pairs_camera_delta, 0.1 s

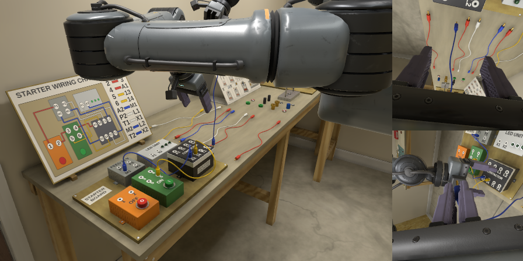R 12 -278 872, -46 85 -27, 0 31 95, 10. L 3 -82 885, 29 61 74, -80 -26 53, 75. Base. Camera 1353, 0 -90 -43

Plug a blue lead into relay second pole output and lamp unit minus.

R: position x=-1 y=-45 z=-22 rotation rx=+0.0 ry=+0.0 rz=-0.1 grip=-10 | L: position x=+3 y=+20 z=+15 rotation rx=+0.2 ry=+0.0 rz=+0.0 | base forward=+0 left=+0 turn_left=+0.0
